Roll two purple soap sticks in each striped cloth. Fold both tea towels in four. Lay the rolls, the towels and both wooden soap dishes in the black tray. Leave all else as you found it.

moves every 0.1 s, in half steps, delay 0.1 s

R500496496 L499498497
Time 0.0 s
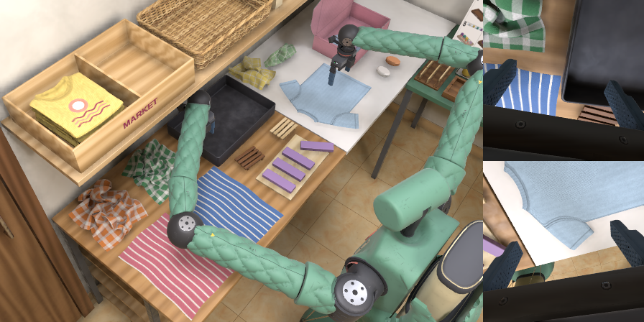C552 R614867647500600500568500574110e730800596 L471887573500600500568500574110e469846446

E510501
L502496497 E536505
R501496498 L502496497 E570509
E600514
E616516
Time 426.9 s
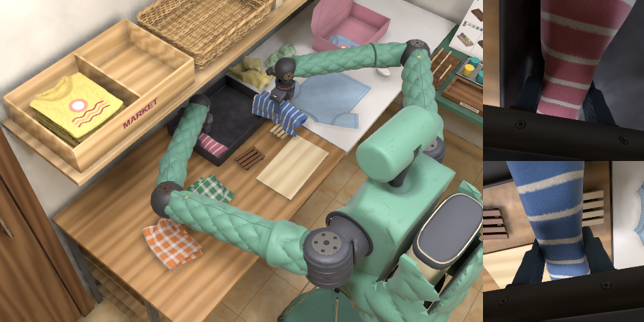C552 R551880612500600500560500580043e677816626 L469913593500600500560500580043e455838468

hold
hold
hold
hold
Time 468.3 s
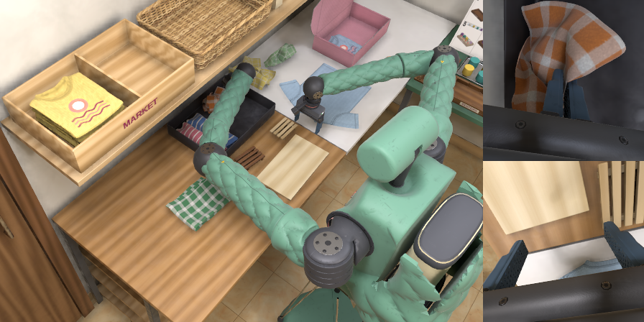C552 R580892600500600499424501565095e702816619 L496900644466590526572543445004e485835506

L521520481504500507500
L520518483506500506500
L518518484506500506500
L517518486503500506500
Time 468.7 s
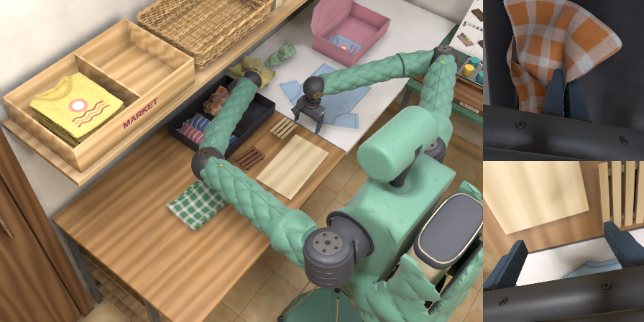C552 R580892600500600499424501565095e702816619 L500905640462588529570548447004e484838504

L514516486501500504500
L511514489503500503500
L507512490
L504506493
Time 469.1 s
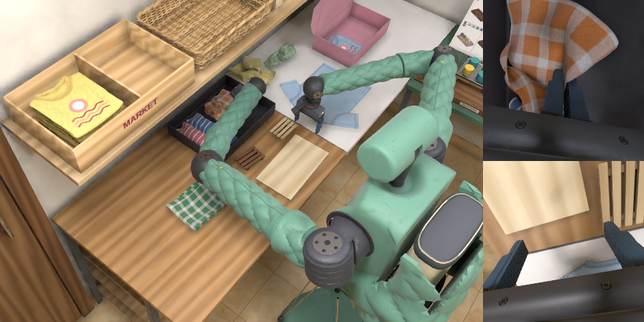C552 R580892600500600499424501565095e702816619 L503909638459586531568551448004e483841503

hold
hold
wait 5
L506486494503500503500
L511478491504500504500
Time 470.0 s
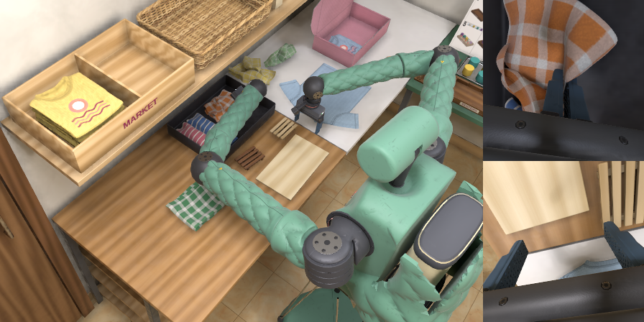C552 R580892600500600499424501565095e702816619 L503910638459586531568551448004e483842502

L517476491506500506500e507490510
L517480491506500506500
L521484493503500506500
L523488491501500504500
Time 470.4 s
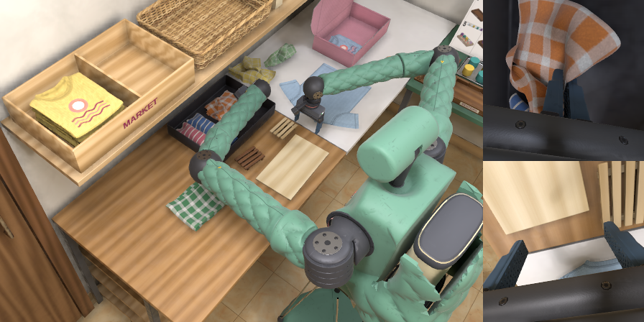C552 R580892600500600499424501565095e702816619 L506906637456583534566556450004e482839502

L525488491503500503500
L524490490503500503500
L525492491503500503500
L531492491503500503500
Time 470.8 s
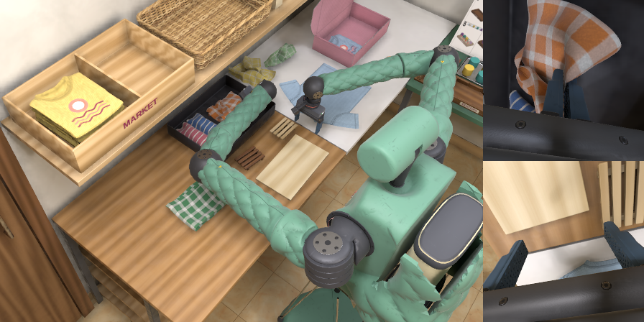C552 R580892600500600499424501565095e702816619 L510905635454581535565558451004e482839502

L532492490
L531494491501500504500
L520496494
hold
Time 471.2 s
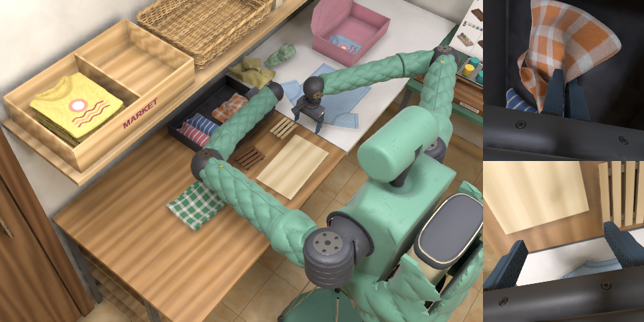C552 R580892600500600499424501565095e702816619 L517904634452580536563560451004e484839504

hold
hold
hold
hold
R509482517500500500496 L493476499499500496500
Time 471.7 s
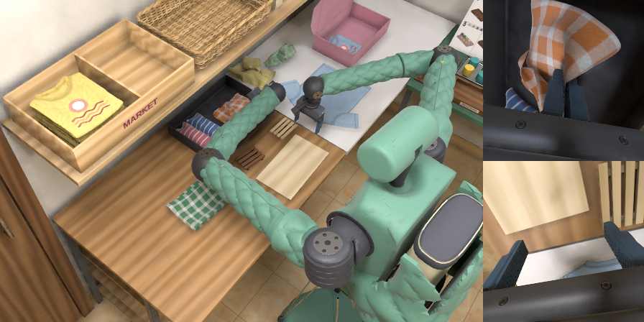C552 R580892600500600499424501565095e702816619 L518904634452580536563561452004e484839504

R516470538 L486456500496500493500
R516462549501500501500 L480446500494500492500
R511462552501498501496 L483448500493500490500e500476506
R504462551 L482452502493500490500
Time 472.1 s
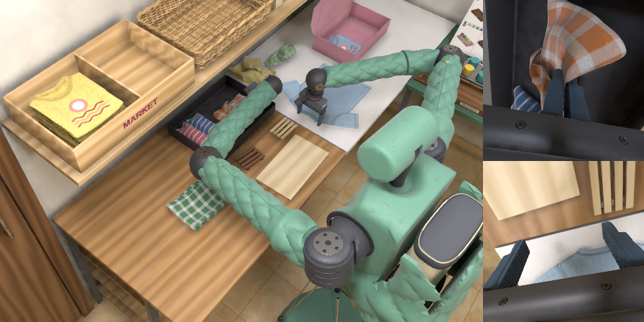C552 R582887608500600500423500564087e706814617 L515896634455583534566556450004e482836503

R495462551500498500496 L482452502494500492500
R484464545500498503500 L483458500494500492500
R474462544499498507496 L482458502494498492500
R461458546497498514500 L482460504496500493500
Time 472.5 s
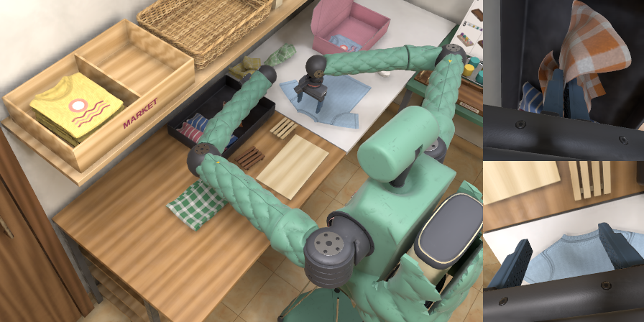C552 R581880619498600499423499563079e707812617 L511888635461587530569549447004e480831503

R450456552495496520497 L482462504496500493500
R439456557492496523500e463496515 L479462505497500494500
R430454563492496523496e458498518 L479464505496500496500
R422452569492496523500e449500520 L477464506496500496500
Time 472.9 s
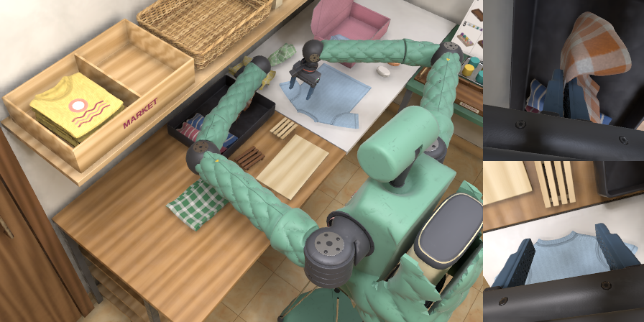C552 R570872630485599494422492562072e704811618 L507881637465590527572544446004e480828503

R420454570492496523500e439504522 L482466504496500493500
R422458569492496526500e441506521 L482470502496500493500
R424462563492496526496 L484472502497500494500
R430468558492496523500 L487476502496500496500
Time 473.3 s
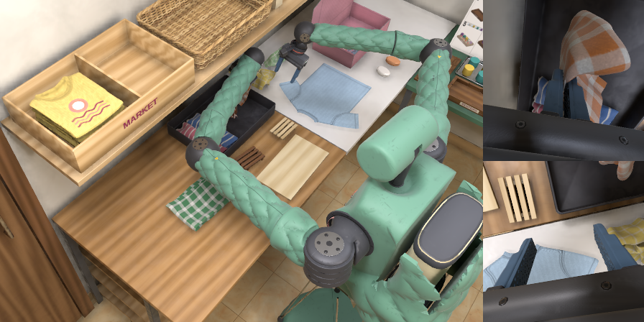C552 R553864645470594487422483560068e695810622 L503875638469592524573539444004e480825504

R434472553492496523497 L489478500496500496500
R441482540495496520500 L493486499
R445486530496496518500 L494486497500500497500
R445488519497496514500e444514512 L496488499
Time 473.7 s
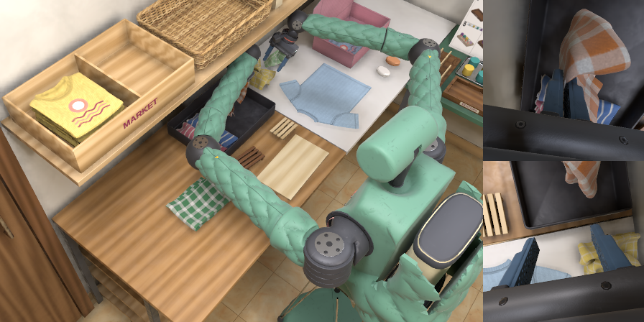C552 R540859655457588480423475558065e685813624 L501872639471593522574536444004e480823504

R444490512496498513500e441510512 L496488499499500499500
R438490504496498513500 L497490497
R438492498497498514496 L499492496
R438492490497496514500 L499494496
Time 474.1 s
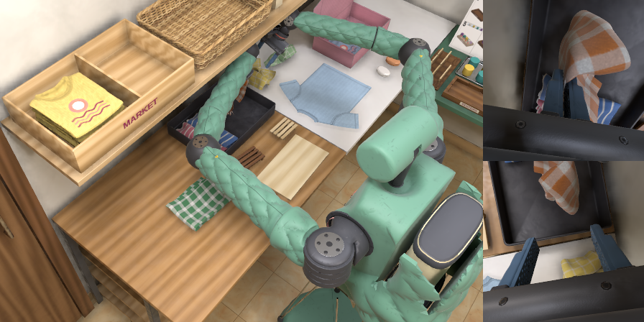C552 R528858658449583476424470558065e676814626 L500871639472594521575535443004e480823505

R445492485497496511500 L500494497499500499500
R464494488499498507500
hold
hold
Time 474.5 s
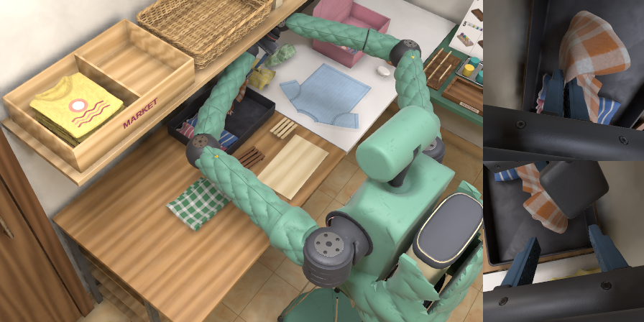C552 R518858657445579474425466557061e669817627 L500870639473594521575534443004e481822505

hold
hold
hold
hold
hold
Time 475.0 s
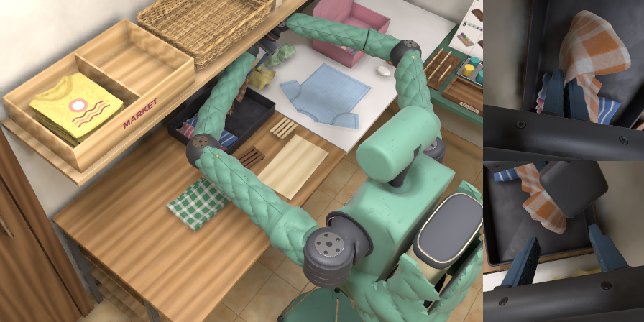C552 R519858657444579474425466557061e669817627 L500870639473594520575534443004e480822505

R500494494
hold
R500494494
hold
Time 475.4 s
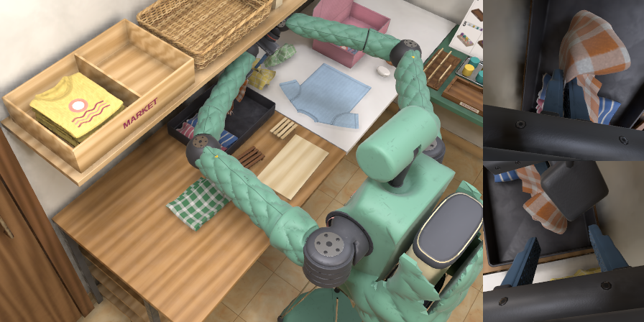C552 R519857656444579474425466557061e669817627 L500870639473594520575534443004e480822505

hold
hold
hold
hold
L506494491494500492500
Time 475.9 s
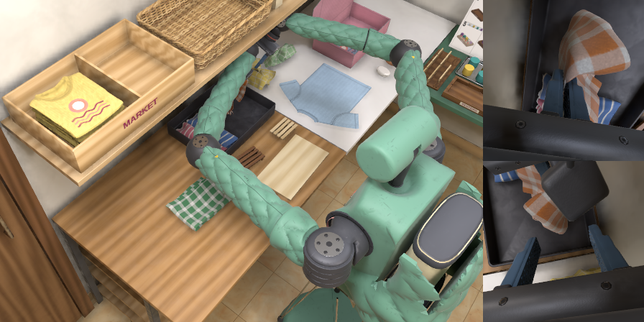C552 R519857656444579474425466557061e669817627 L500870639473594520575534443004e480822505

L511494489490500485500e524502521
L514494486486500480500
L513492484486500480500
L513492484486500480500
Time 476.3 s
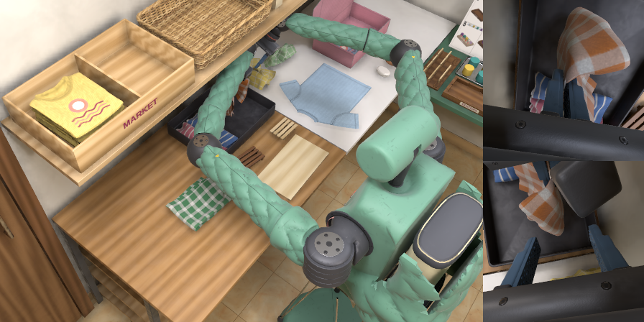C552 R519857656444579474425466557061e669817627 L501870638481597514577524441004e482822506

L513492484486500480500
L514492486486500480500
L514492486486500480500
L514492486486500480500
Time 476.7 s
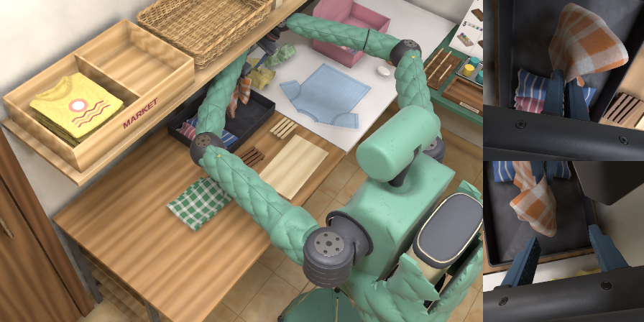C552 R519857656444579474425466557061e669817627 L504869635495600504579506440004e484823508

L513492484486500480500
L514492483486500480500
L515490484484500482500
L515490484484500482500
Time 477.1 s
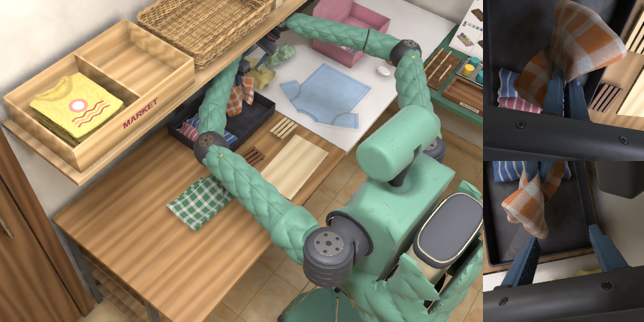C552 R519857656444579474425466557061e669817627 L506868633509599494579489440004e487825510

L513490487487500482500
L507494490491500489500
L504494493497500494500
hold
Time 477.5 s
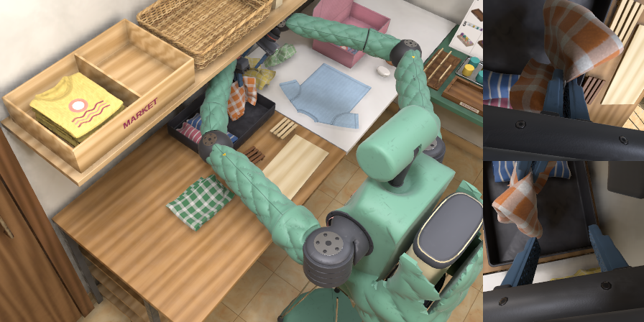C552 R519857656444579474425466557061e669817627 L509867631520597485577475442004e490826512

hold
hold
hold
hold
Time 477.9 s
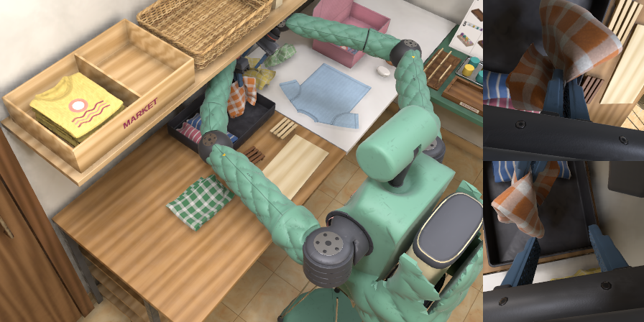C552 R519857656444579474425466557061e669817627 L509867631521597485577474442004e490826512

hold
hold
hold
hold
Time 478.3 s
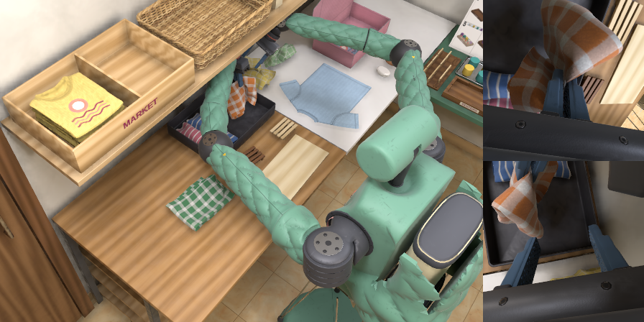C552 R519857656444579474425466557061e669817627 L509867631521597485577474442004e490826512

hold
hold
hold
hold
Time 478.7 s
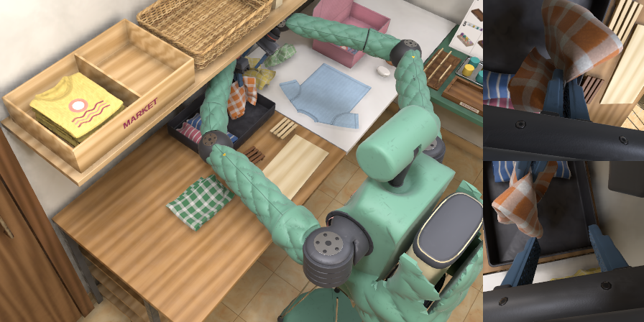C552 R519857656444579474425466557061e669817627 L509867631521597485577474442004e490826512

hold
hold
hold
hold
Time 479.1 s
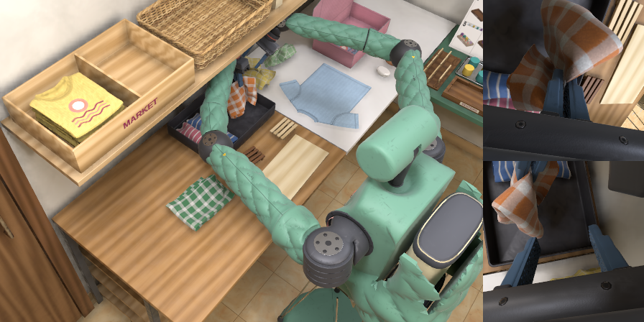C552 R519857656444579474425466557061e669817627 L509867631521597485577474442004e490826512

hold
hold
hold
hold
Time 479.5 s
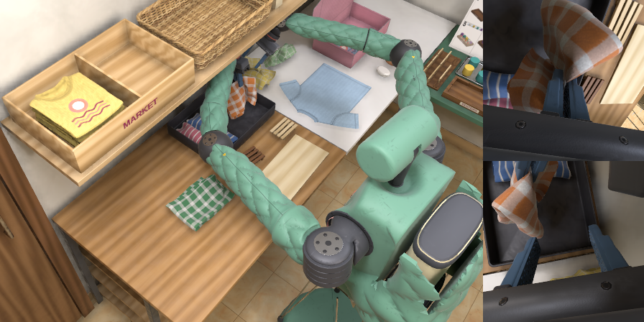C552 R519857656444579474425466557061e669817627 L509867631521597485577474442004e490826512

hold
hold
hold
hold
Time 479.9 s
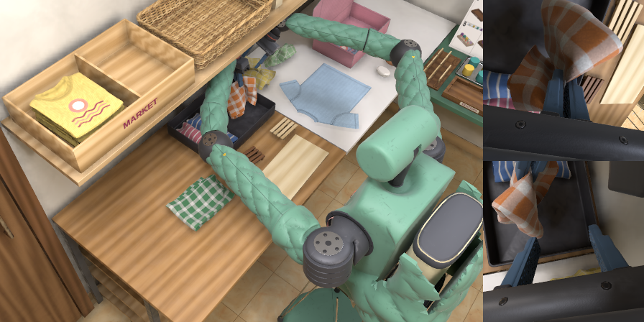C552 R519857656444579474425466557061e669817627 L509867631521597485577474442004e490826512

hold
R518492493490512499500
R537490491482522499500
R547488489477526497500
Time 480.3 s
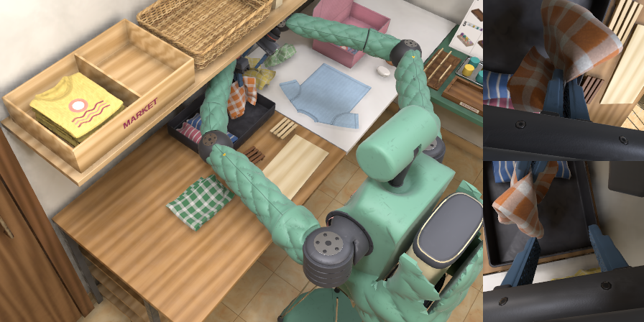C552 R519857656444579474426467559061e670817627 L509867631521597485577474442004e490826512

R541488484477526497496
R534490483477526497500
R531492483477526497500e525502494
R525494480477526497497e521496495
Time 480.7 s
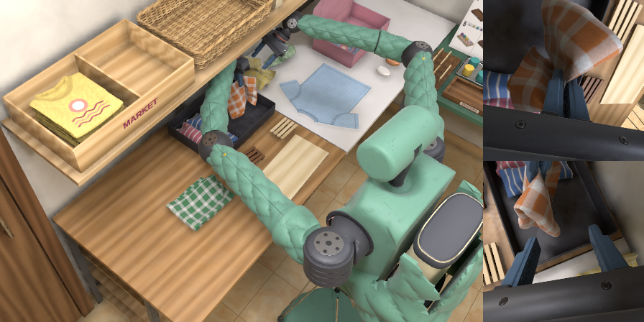C552 R528856654440575473439480577057e681817625 L509867631521597485577474442004e490826512

R524494478477526497500e523502494
R522494477477526497500e520508494
R521492479480526497496e520504494
R515496476486528503500e524504493
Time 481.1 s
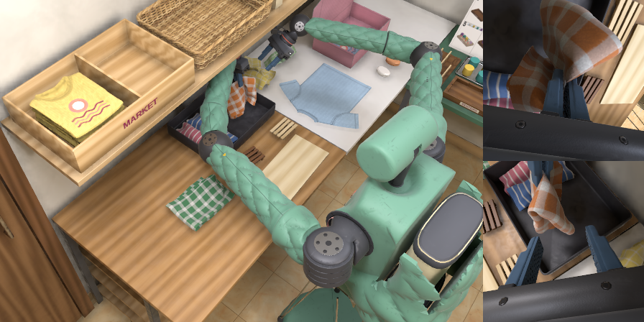C552 R533855650436572472455494589054e689816623 L509867631521597485577474442004e490826512

R510498476492530509500e532504490
R501500473496532513500
R495504468497532511500
R488506461497532511500
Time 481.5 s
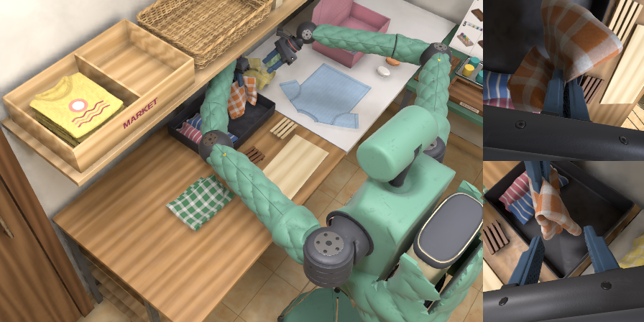C552 R535855646428567482475499597050e697815621 L509867631521597485577474442004e490826512

R484508456499532513497
R478510454499532513500
R477510452499530513500
R483504466499520510500
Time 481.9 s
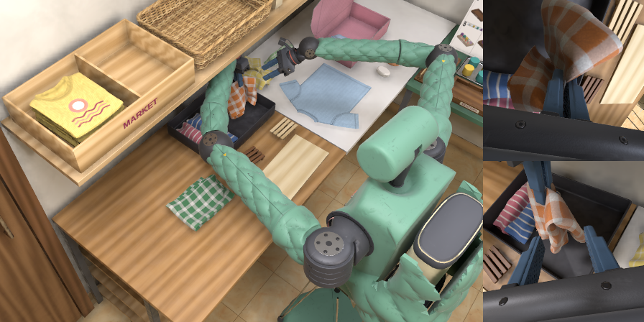C552 R532858638420560498497499600047e701815619 L509867631521597485577474442004e490826512

hold
hold
hold
hold
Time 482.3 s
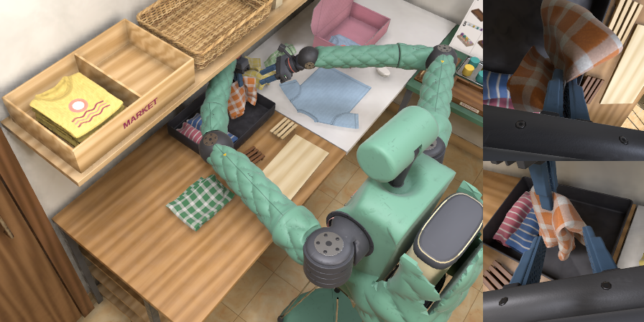C552 R530859634418557505506500600047e701816619 L509867631521597485577474442004e490826512

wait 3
R500496494
hold
hold
R499496496
hold
hold
R493502499
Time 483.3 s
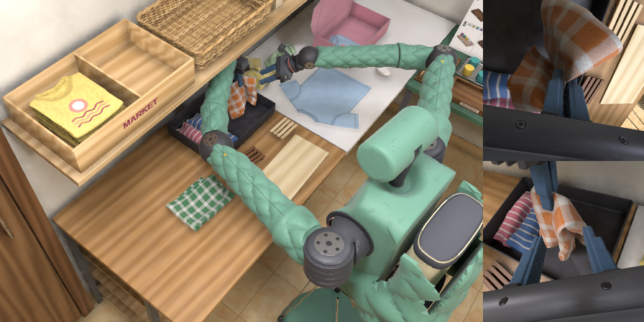C552 R530859634418557505506500600047e701816619 L509867631521597485577474442004e490826512

R484508502501500499507
R480512503
R480510500500500500503
R482510499500500500500
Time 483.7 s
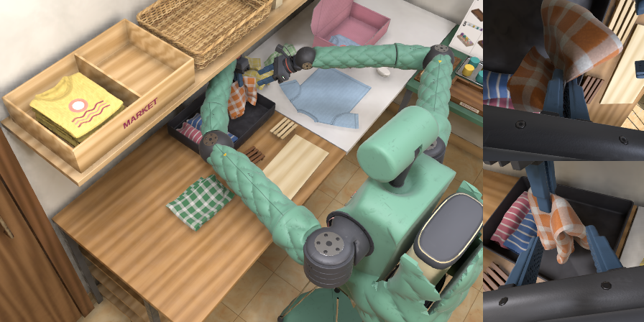C552 R527861635418557505506500600054e698816620 L509867631521597485577474442004e490826512

R482510499e468504510
R480510500 L501496496
R480510500
R480512497
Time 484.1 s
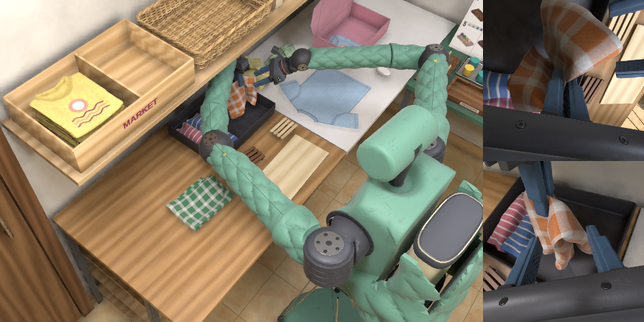C552 R523863636418557505506500600056e694817622 L509867631521597485577474442004e490826512

R480510497
R480510495
R482510496
R489504494
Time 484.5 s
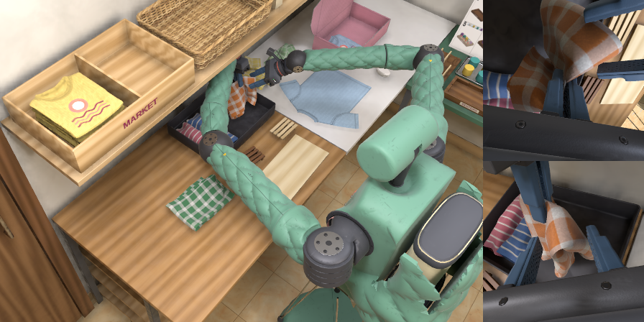C552 R519866636418557505506500600056e689818623 L509867631521597485577474442004e490826512

hold
hold
hold
hold
hold
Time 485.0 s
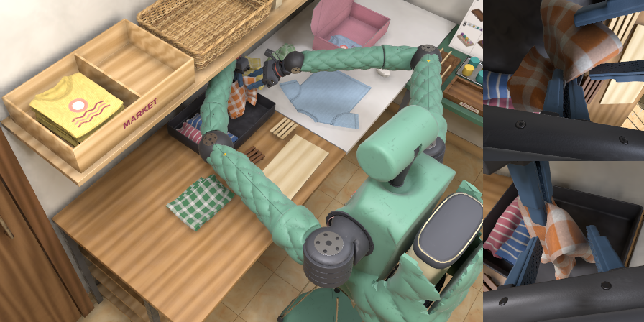C552 R518867636418557505506500600056e688819623 L509867631521597485577474442004e490826512

hold
R500498497500500500484
hold
hold
R500496494
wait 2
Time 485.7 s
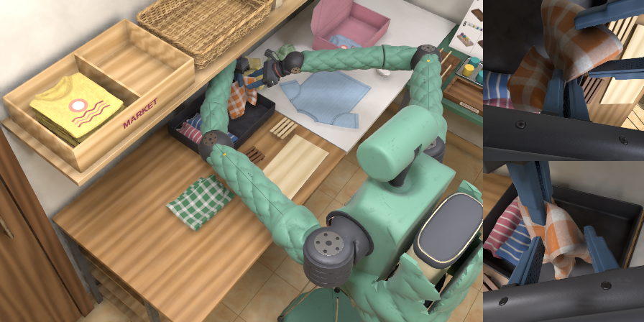C552 R518867636418557505506500600040e688819623 L509867631521597485577474442004e490826512

hold
hold
R500496497500500500490
R500496497500500500490
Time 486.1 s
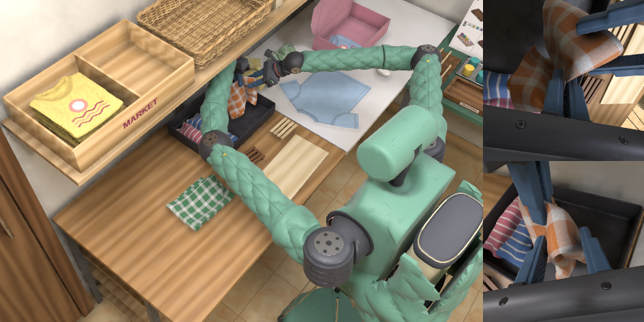C552 R518867636418557505506500600031e688819623 L509867631521597485577474442004e490826512

R501496496501500499494
R500496494
R500496494500500500500
hold
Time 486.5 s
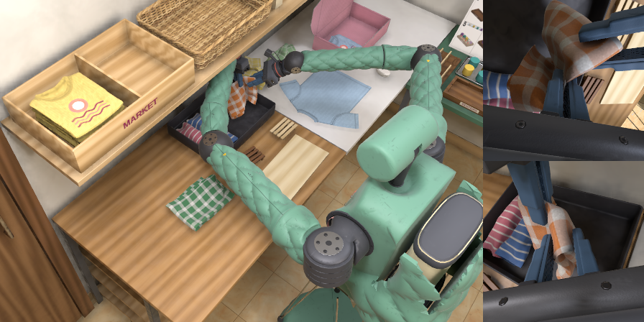C552 R518867636419558505506500600024e688819623 L509867631521597485577474442004e490826512

R500498497
R500498497500500500488
hold
hold
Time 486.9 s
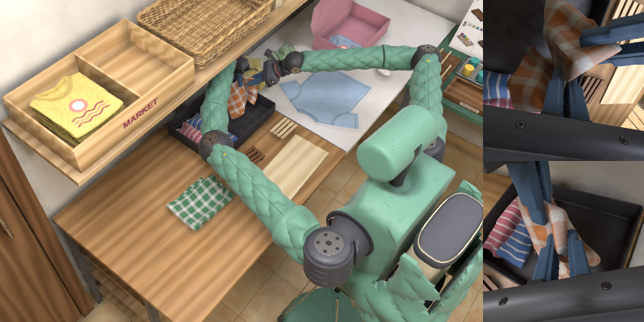C552 R518867636418558505506500600012e688819623 L509867631521597485577474442004e490826512

R500496494500500500494
R500496494500500500494
hold
hold
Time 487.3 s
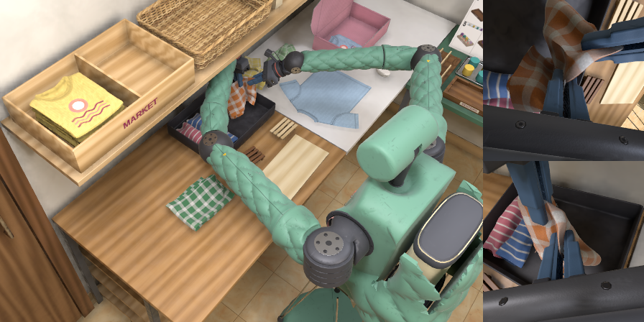C552 R518867636418558505506500600004e688819623 L509867631521597485577474442004e490826512

hold
hold
hold
hold
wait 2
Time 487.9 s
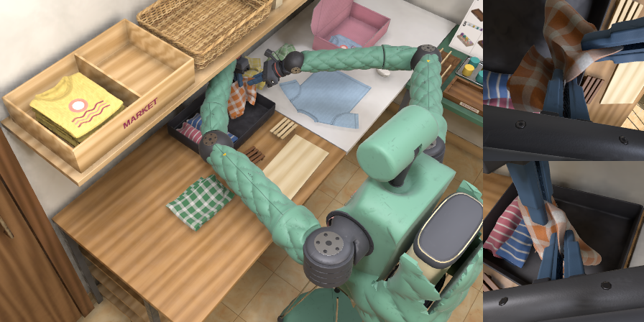C552 R518867636418558505506500600004e688819623 L509867631521597485577474442004e490826512

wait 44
R499496499501486499500 L501496496503500503500
R499496501501472496500 L501496496503500506500
R497496503501466496500 L500496497504500507500
R497496500500466497500 L500496497506500506500
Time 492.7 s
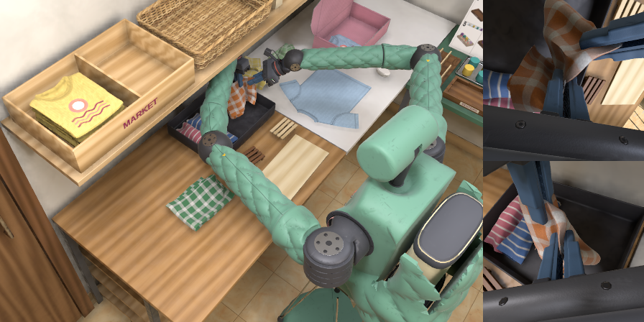C552 R518868637419559498497500600004e687819623 L509867631519597486577476441004e489826512

R497496500500464497500 L501496496507500507500
R497494500501464496500 L501496496506500508500
R497494500503464497500e456522508 L501496496504500507500
R499496499501466499500 L501496496506500506500
